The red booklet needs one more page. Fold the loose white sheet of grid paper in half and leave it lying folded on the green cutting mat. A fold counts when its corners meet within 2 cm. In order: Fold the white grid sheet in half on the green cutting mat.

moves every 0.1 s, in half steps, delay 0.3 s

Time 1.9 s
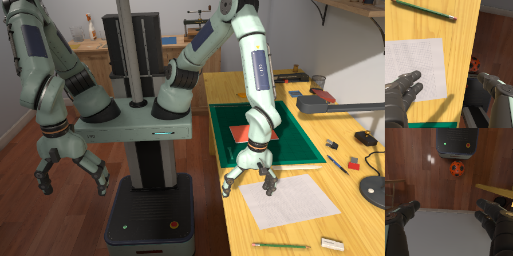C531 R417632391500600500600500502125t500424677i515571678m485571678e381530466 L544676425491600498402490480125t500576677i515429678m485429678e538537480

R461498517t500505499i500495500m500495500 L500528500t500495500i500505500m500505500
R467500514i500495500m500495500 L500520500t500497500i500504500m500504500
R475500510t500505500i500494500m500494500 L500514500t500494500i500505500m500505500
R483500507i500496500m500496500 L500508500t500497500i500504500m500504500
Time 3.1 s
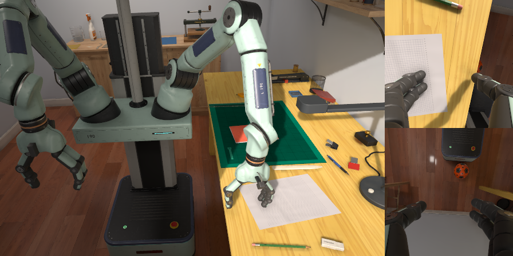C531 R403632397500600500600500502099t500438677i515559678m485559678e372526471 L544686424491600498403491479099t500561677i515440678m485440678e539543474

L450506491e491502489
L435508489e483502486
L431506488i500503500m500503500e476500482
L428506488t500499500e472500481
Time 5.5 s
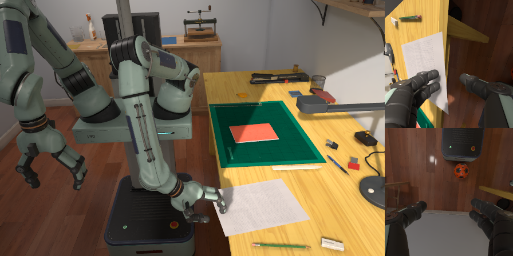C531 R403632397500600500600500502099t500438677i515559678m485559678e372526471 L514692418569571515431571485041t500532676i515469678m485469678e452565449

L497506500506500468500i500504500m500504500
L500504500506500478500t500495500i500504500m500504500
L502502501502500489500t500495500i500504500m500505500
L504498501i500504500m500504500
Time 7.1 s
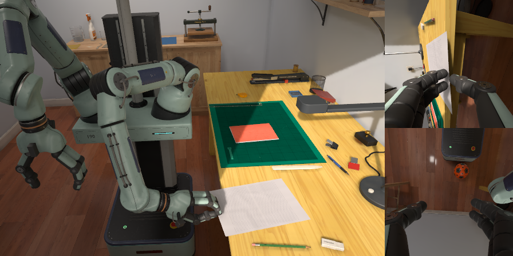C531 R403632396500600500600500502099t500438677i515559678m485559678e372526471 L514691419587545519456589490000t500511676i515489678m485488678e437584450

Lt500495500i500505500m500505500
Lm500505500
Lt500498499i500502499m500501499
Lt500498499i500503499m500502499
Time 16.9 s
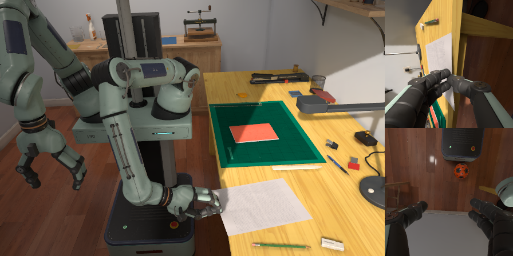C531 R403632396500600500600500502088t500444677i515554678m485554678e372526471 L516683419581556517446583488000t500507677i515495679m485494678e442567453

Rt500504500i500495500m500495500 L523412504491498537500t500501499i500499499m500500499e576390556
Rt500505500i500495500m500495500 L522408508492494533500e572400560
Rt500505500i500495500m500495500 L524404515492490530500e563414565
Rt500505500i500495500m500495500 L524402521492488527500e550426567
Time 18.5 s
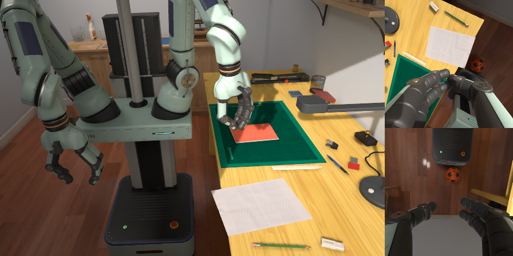C531 R420635405508600505600492501049t500463677i515534678m485534678e375526471 L535614443513599509417516446000t500508676i515494678m485493678e498509515

R541508520504500493500t500504499 L526492568501478498500e430496508
R547510525505500491500t500501500i500500501m500500501 L529492576503474497500
R556510530504500490500t500502500i500498500m500498500 L536494590504468498500
R565510532505500488500t500503501i500495500m500495500 L542494592503466500500
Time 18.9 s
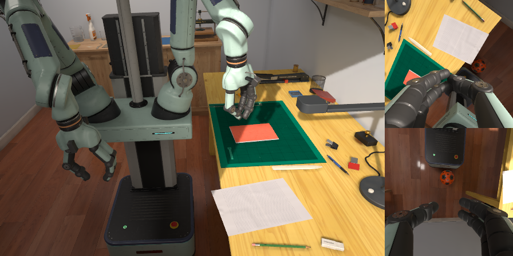C531 R429636410513599508599487500043t500466676i515531678m485531678e377526470 L540613458512599511428516433000t500508676i515494678m485493678e491507521

R565510532506502490500t500505501 L546496585500464500500e482500505
R562514533506502490500i500495500m500495500 L548498573501462498500e497500497
R563514534505502488500t500505500i500495500m500495500 L553498564503462500500e511500488
R565512532505500488500t500506500i500495500m500495500 L554498560503462500500e517500483
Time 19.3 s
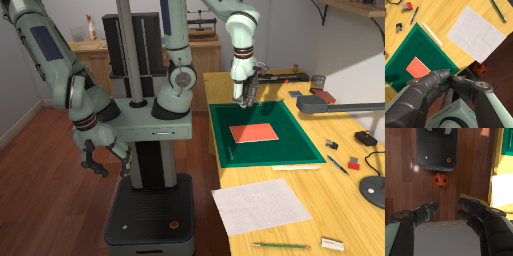C531 R441638416520597511598480499036t500470677i515528678m485528678e380528469 L548612476509599514445517418000t500508676i515494678m485493678e482507523

R563510531506500490500t500506500i500495500m500495500 L552500559501460498500e523502483
R563512531506502490500t500506500i500495500m500495500 L552500559501460498500e518504470
R563512534505502488500t500506500i500495500m500495500 L552500559501462498500e520506462
R559512530505500488500t500506500i500495500m500495500 L552498556501464498500e524508457
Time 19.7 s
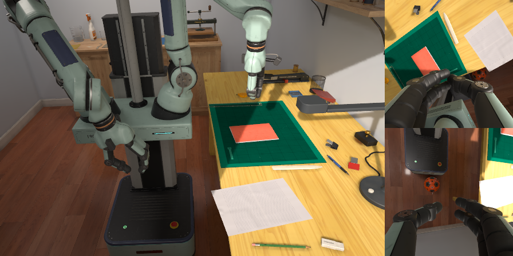C531 R457642424528595516596472497022t500477677i515522678m485522678e384529467 L560611492504599516474517405000t500508676i515494678m485493678e486507520

R551510526505500491500t500506500i500495500m500495500 L548498552500466500500e530508462
R537506519504502493500t500506500i500495500m500495500 L537500543500472500500e526506473
R525504514t500506500i500495500m500495500 L525500529501482498500e519504482
R510502506t500506500i500495500m500495500 L511500515501490498500e508504488
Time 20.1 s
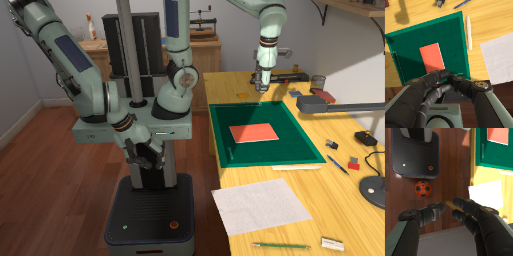C531 R468644430534592519594466495011t500483677i515517678m485517678e388532465 L569611503500599517498517401000t500508676i515494678m485493678e491509512

R503500503501500498500i500495500m500495500
R500500500i500495500m500495500 L500500500
Rt500506497i500496498m500496498 L500498500
Rt500513494i500491496m500491496
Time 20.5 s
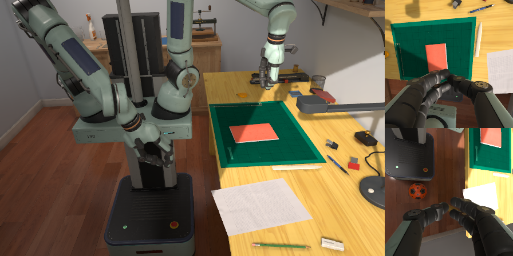C531 R473645433537591520593464494000t500490677i515511678m485511678e389532465 L574611508498599517510517402000t500508676i515494678m485493678e494509510

Rt500517491i500488494m500488494
hold
Rt500508496i500493497m500493497
Rt500502500i500498500m500498500
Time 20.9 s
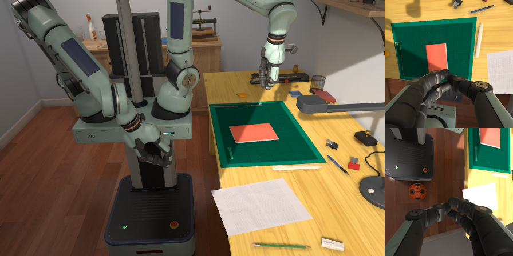C531 R473645433537591520593463494000t500495675i515507677m485507677e389532464 L574611508498599517510517402000t500508676i515494678m485493678e494509510

Rt500498501i500501501m500501501
hold
Rt500498500i500501500m500501500
Rt500500499
Ri500499500m500499500
Rt500501500
Ri500499500m500499500
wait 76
R488498495 L491508489500506500500
R474496488 L479516476499514502500t500501500
R452494476e473494503 L463526457496524502500t500505500i500496500m500496500
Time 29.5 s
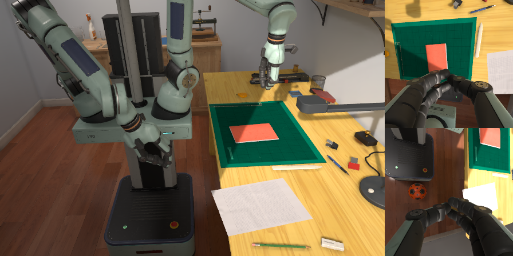C531 R473645433537591520593463494000t500494676i515507678m485507678e389532464 L574611508498599517510517402000t500508676i515494678m485493678e494509510

R434492469 L452536445494532500500t500502500i500498500m500498500
R422490464 L445540439494536500500t500505500i500495500m500495500e475496513
R419488462 L442542436494536500500t500502500i500498500m500498500e483496517
R419490462 L443544434493536502500t500505500i500495500m500495500
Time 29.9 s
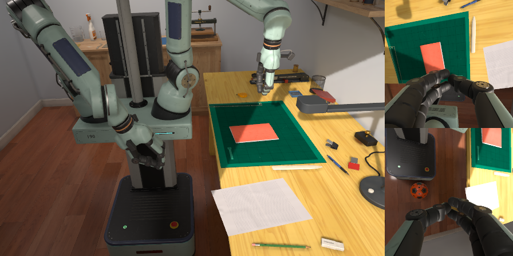C531 R462643428537591520593463494000t500494676i515507678m485507678e383531465 L566618498501599515491515402000t500511676i515491678m485491678e490509510

R419490462 L445544436493538502500t500502500i500498500m500498500
R417490462 L445542436493538502500t500504500i500495500m500495500
R417490462 L445544436493536502500t500501500i500498500m500498500e516498512
R418488460 L448548431492536503500t500505500i500495500m500495500
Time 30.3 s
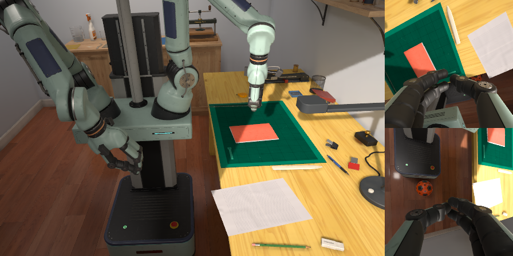C531 R446641420537591520593463494000t500494676i515507678m485507678e373531465 L555626486503599511467511406005t500515676i515488678m485487678e487508513

R421490463 L457550428492534506500t500502500i500498500m500498500
R433492468 L467546437493528505500t500505500i500495500m500495500
R446494474 L477538448495522503500t500506500i500493500m500493500
R453494478 L480534456496520505500t500509500i500490500m500490500
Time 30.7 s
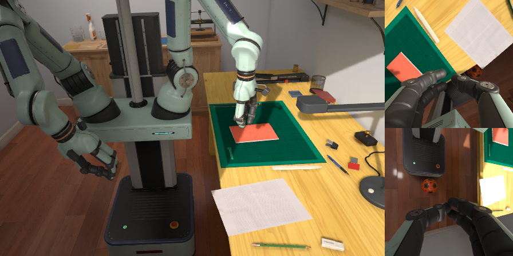C531 R427639411537591520593463494000t500494676i515507678m485507678e364532465 L543638469502600506441506420013t500519677i515484678m485483678e494509513

R456494480 L483534456496520505500t500502500i500498500m500498500
R457494479 L481536455496518505500t500502500i500497500m500497500e516514458
R457494479 L480534453495518503500t500504500i500496500m500496500e496516446
R458496482 L480536453496520505500t500502500i500498500m500498500e489518440
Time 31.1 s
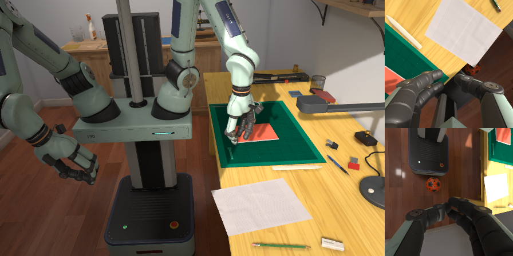C531 R418637407537591520593463494000t500494676i515507678m485507678e360533464 L540644460501600504430503428027t500526677i515476678m485476678e502511507

R465496485 L475544444495526506500t500505500i500496500m500496500e486526427
R472498486 L473554431495530506500t500501500i500498500m500499500
R482498490 L468558424495532506500t500505500i500495500m500495500
L466560420493534508500t500507500i500493500m500493500
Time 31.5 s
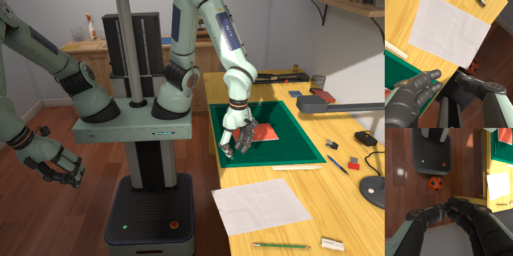C531 R410636403537591520593463494000t500494676i515507678m485507678e357534464 L535653449498600501420499440032t500528677i515474678m485474678e500515493

L466560420493534508500t500510500i500490500m500490500
L468560421492534506500
L470560431493530505500
L475558446496522505500
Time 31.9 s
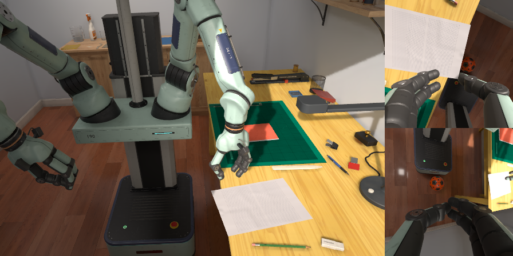C531 R407636402537591520593463494000t500494676i515507678m485507678e356535464 L527667431493600500407493465050t500537677i515465678m485465678e502525477

L486554467496514505500
L495550485
L500542497497502500500
L500534500
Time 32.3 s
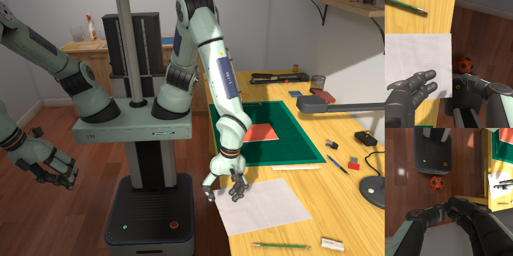C531 R407636401537591520593463494000t500494676i515507678m485507678e356535464 L522678421490599499403490478055t500540677i515462678m485462678e505535465

L502524501
L500516500
L496508499
L489506498
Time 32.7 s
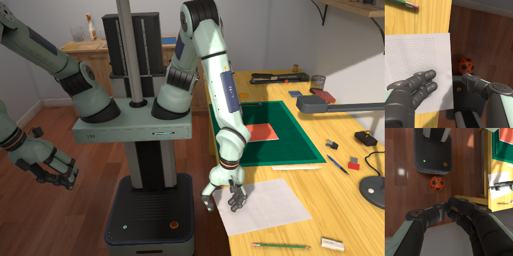C531 R407636401537591520593463494000t500494676i515507678m485507678e356535464 L522686420490599498403490479055t500540677i515462678m485462678e508540461

L484506497m500499501
L480506499
L483504498
L487504499501500498500i500501501
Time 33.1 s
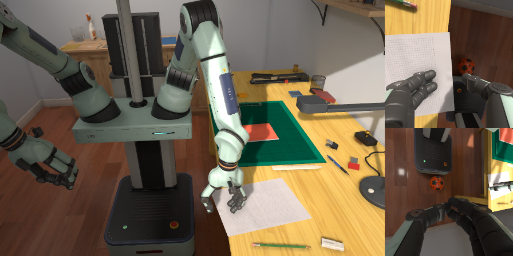C531 R407636402537591520593463494000t500494676i515507678m485507678e356535463 L521687420491600498403490479056t500540677i515461678m485462677e506540460

L492504501502500491500
L492502501503500484500m500501501
R500500500 L494500500504500483500
L497496497503500484500m500501500
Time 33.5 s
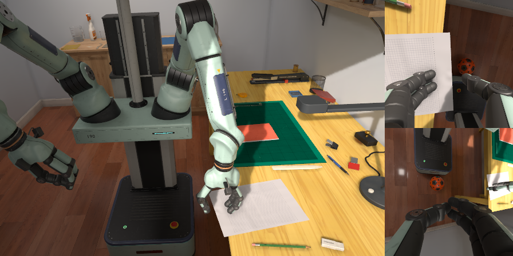C531 R407636402537591520593463494000t500494676i515507678m485507678e356535463 L518687420494600499402494479056t500540677i515461678m485461678e501540459

hold
L500498500501500496500
hold
hold
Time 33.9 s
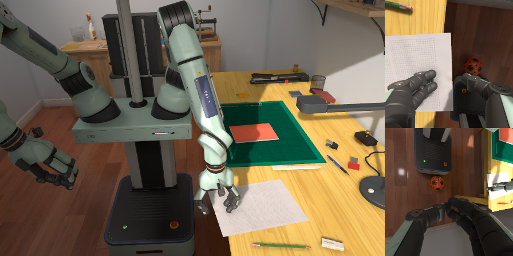C531 R407636402537591520593463494000t500494676i515507678m485507678e356535464 L517686419504600501402504479055t500540677i515462679m485462679e489541457

hold
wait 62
L497502500501500493500
L493506499502500486500
L489510498505502476500
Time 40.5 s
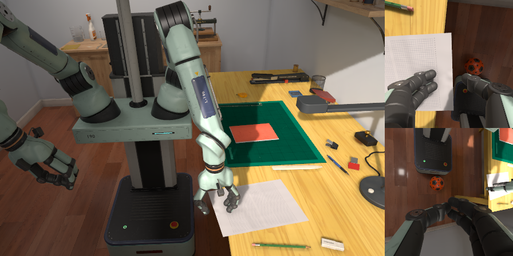C531 R407636402537591520593463494000t500494676i515507678m485507678e356535463 L518686419505600501402505479055t500540677i515462679m485462678e489541457

L489512498506502468500t500498500i500502500m500502500
L489512498506502466500t500499500
L490510499507500464500t500499500
L494510500507500464500t500497500i500503500m500503500
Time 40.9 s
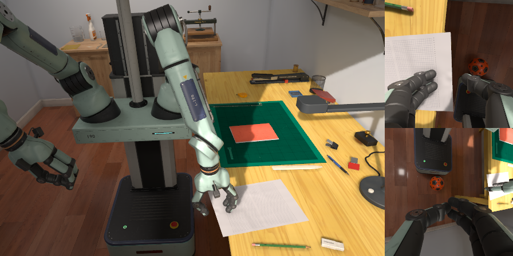C531 R407636402537591520593463494000t500494676i515507678m485507678e356535463 L517688419518598504404518480055t500540677i515462679m485462678e470547455

L496510499506502463500t500499500i500502500m500502500
L496510499506502463500t500499500
L496510499507502464500t500497500i500503500m500503500
L496508499507500464500t500495500i500505500m500505500
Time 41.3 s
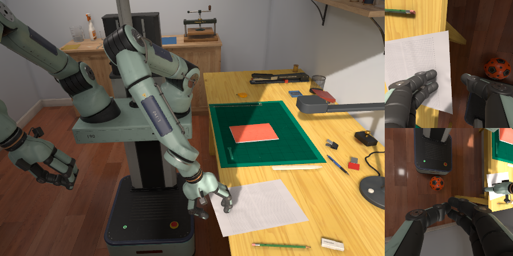C531 R407636402537591520593463494000t500494676i515507678m485507678e356535463 L516690419542590509411543482050t500537677i515465679m485465678e442563456

L497508500506500463500t500495500i500506500m500506500
L497508500505500464500t500495500i500506500m500505500
L497508500506500466500t500495500i500505500m500505500
L497508500507500464500t500495500i500504500m500504500
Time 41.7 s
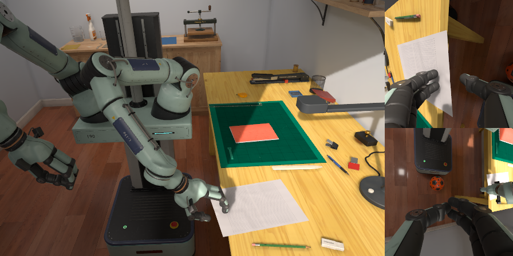C531 R407636402537591520593463494000t500494676i515507678m485507678e356535463 L515691419564576513426565485043t500534677i515468679m485469678e422585461

L497508500506500466500t500499499i500502499m500502499
L497506500505500473500t500499499i500502499m500502499
L500502500503500481500t500497500i500502500m500502500e492546512
L500502500502500491500t500499500i500501500m500501500
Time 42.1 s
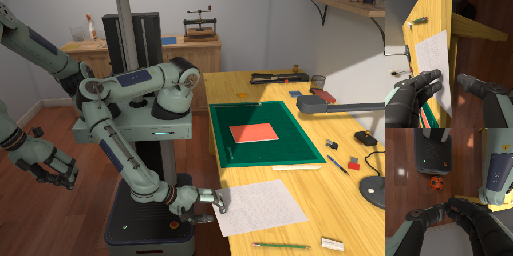C531 R407636402537591520593463494000t500494676i515507678m485507678e356535463 L515692419581556516445583489031t500528677i515474679m485474678e412607467

hold
L502502501501500498500t500500501m500501500
Lt500500501
hold
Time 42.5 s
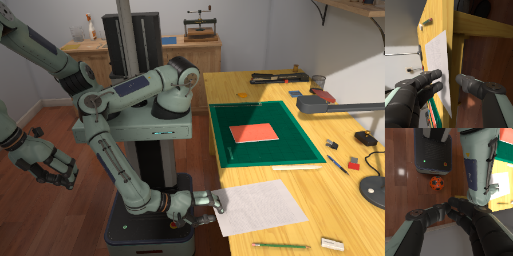C531 R407636402537591520593463494000t500494676i515507678m485507678e356534463 L515693419587546517455589491028t500527676i515476678m485476678e411613469

Lt500499500i500501500
Lt500498499
hold
Lt500499500
hold
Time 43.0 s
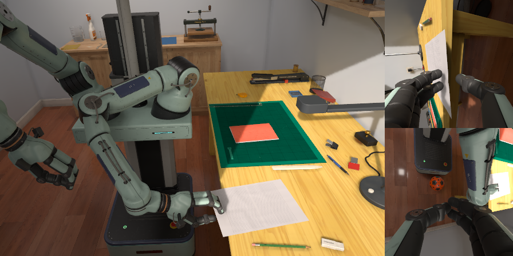C531 R407636402537591520593463494000t500494676i515507678m485507678e356535463 L515693419588545517456589491026t500525677i515477678m485477678e411614469

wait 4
L500498500t500499500
L503496500t500495500i500504500m500504500
L504496501t500495500
L504496501t500495500i500505500m500505500
Lt500495500i500505500m500505500
L503496500t500495500i500505500m500505500
L504494501t500495500i500505500m500505500
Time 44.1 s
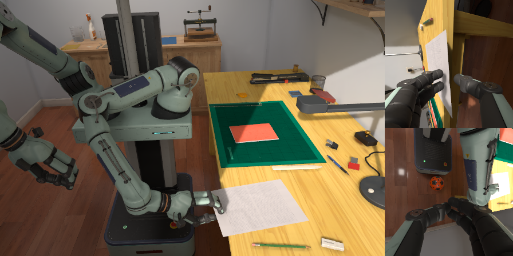C531 R407636402537591520593463494000t500494676i515507678m485507678e356535463 L516692419588545517456589491018t500520677i515481678m485480678e411613469

L504494501t500495500i500505500m500505500
L502496501t500495500i500505500m500505500
L502496501t500495500i500505500m500505500
Lt500495500i500505500m500505500
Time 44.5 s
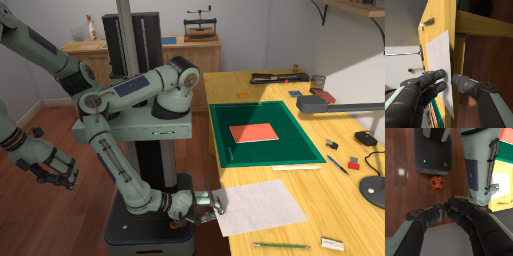C531 R407636402537591520593463494000t500494676i515507678m485507678e356535463 L516691419588545517456589491007t500515677i515486678m485485678e411613469

Lt500495500i500505500m500505500
Lt500495500i500505500m500505500
Lt500495500i500505500m500506500
Lt500497499i500502499m500502499
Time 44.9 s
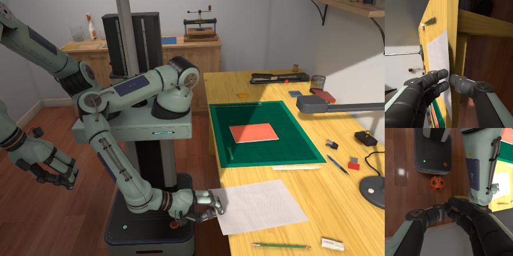C531 R407636402537591520593463494000t500494676i515507678m485507678e356535463 L517691420588545517456589491000t500509677i515491678m485491678e411612469

Lt500496498i500503499m500503499
Lt500495498m500504499
Li500504499m500504499
hold
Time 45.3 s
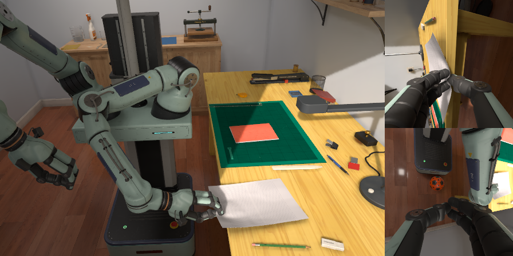C531 R407636402537591520593463494000t500494676i515507678m485507678e356535463 L516691419588545517456589491000t500508678i515493679m485492679e411612469

hold
hold
hold
hold
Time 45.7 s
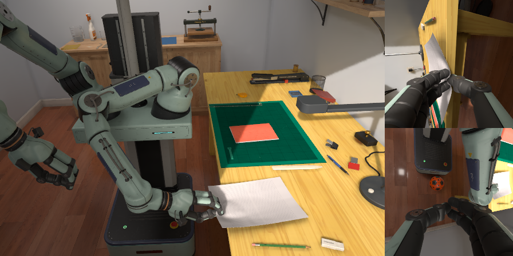C531 R407636402537591520593463494000t500494676i515507678m485507678e356535463 L516691419588545517456589491000t500508678i515493679m485492679e411612469

hold
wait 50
L503486500499500507500
L506472500497500513500
L508450499496500523500e511412491
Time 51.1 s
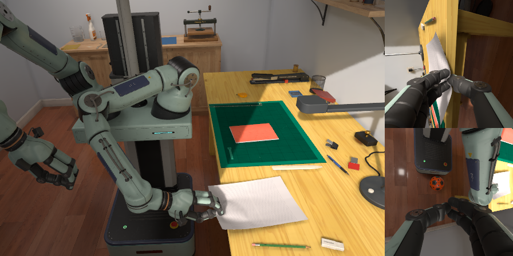C531 R407636402537591520593463494000t500494676i515507678m485507678e356535463 L516691419588545517456589491000t500508678i515493679m485492679e411612469

L513432501495500530500e515394495
L514418502494500534500e525378495
L514414502493500536500e534374498
L517414502493500539500e545376500
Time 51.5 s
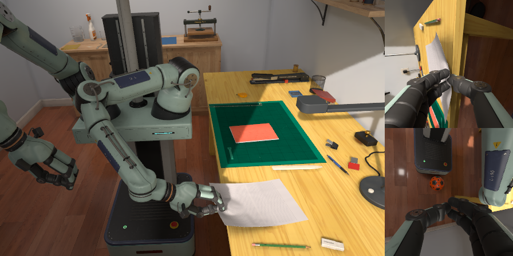C531 R407636401537591520593463494000t500494676i515507678m485507678e356535464 L518679419578561515440579488000t500508678i515493679m485492679e413596467

L519414503494498537500e556378503
L519412509492494533500e564380508
L518410513492492530500e568382517
L521406521492488527500
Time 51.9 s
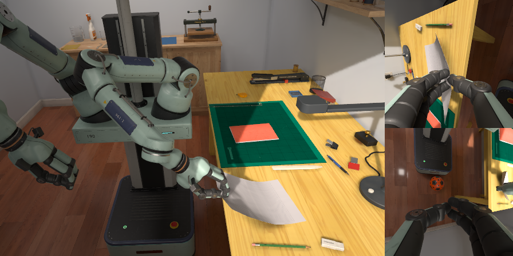C531 R407636402537591520593463494000t500494676i515507678m485507678e356535463 L521661420558581511421559484000t500508678i515493679m485492679e423569467

L523400525493486526500
R506500502 L525398529493484526500
R513500506 L525396529493482526500
R526502512 L525398532495482524500
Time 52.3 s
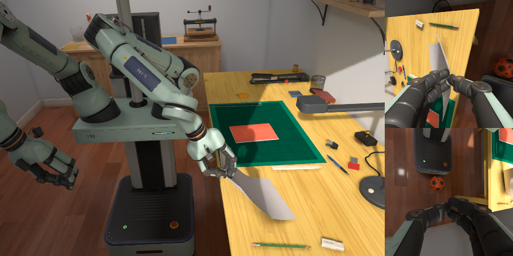C531 R407636402537591520593463494000t500494676i515507678m485507678e356535463 L525644424541591510413542475000t500508678i515493679m485492679e438544473

R538504517 L525402535493482523500
R548506524 L529420549494478519500
R556508527 L531442564497474513500
R562508530 L534464580499468507500
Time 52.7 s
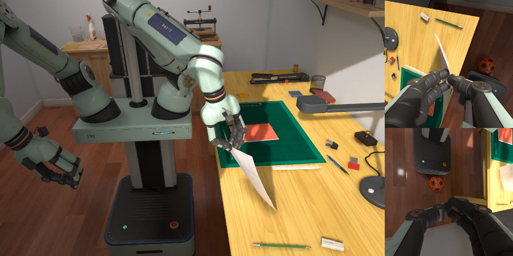C531 R413637404537591520593463494000t500494676i515507678m485507678e358534464 L529622431522597508411524462000t500508678i515493679m485492679e453527484

R562508530 L536482592500466503500
R562506530e531492504 L540492601503464500500
R562506530 L541494602503464500500
R561508527 L540494601501464498500
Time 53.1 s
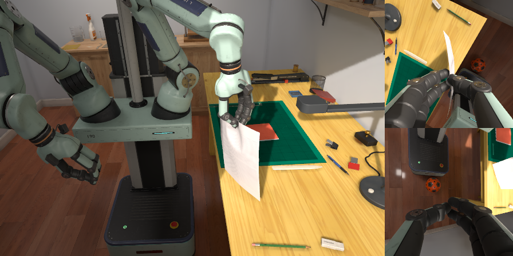C531 R425639410537591520593464494000t500494676i515507678m485507678e362532464 L536613447514599509420516443000t500508678i515493679m485492679e458520492

R561508527 L540492601501464498500
R562508530 L542494592504464498500
R562508530 L547496583504464498500
R563508528 L550498573503462500500
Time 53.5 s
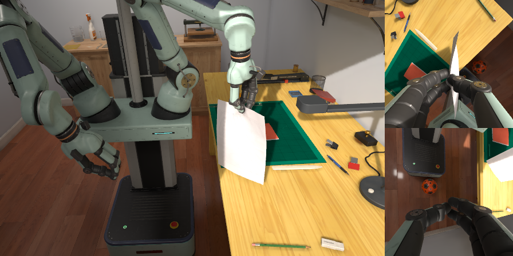C531 R438640416537591520593464494000t500494676i515507678m485507678e369531465 L544612469510599512437516424000t500508678i515493679m485492679e459519495

R560506528 L551498563501462498500
R562508530 L552498559501462498500
R562508530 L554498557501462498500
R562508530 L554500557503460500500e559508466
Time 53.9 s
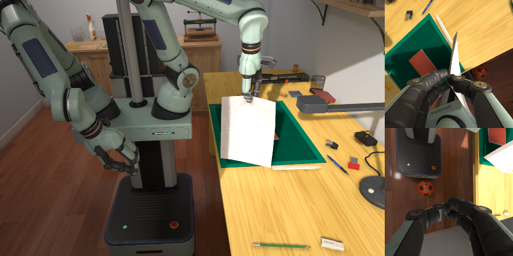C531 R451642423537591520593464494000t500494676i515507678m485507678e376531464 L554611485506599515461517410000t500507678i515493679m485492679e466519490

R562506530 L552500559503460500500e563508467
R556506525 L549500556500464500500e564504479
R545504521 L546500554498466499500
R534504516 L537500543501472498500
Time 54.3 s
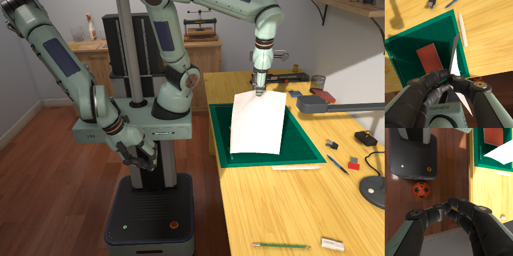C531 R465644429537591520593464494000t500494676i515507678m485507678e384532464 L566611498502598518488518402000t500507678i515493679m485493679e479520484

R522504511 L526498528501482498500
R512502505 L512498513501492498500
hold
hold
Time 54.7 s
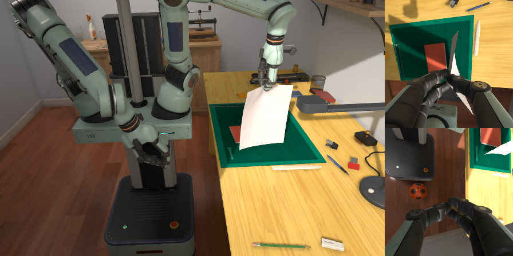C531 R473645433537591520593464494000t500494676i515507678m485507678e389532465 L574611507498598517509517402000t500507678i515493679m485493679e490520482

hold
hold
hold
L500500500
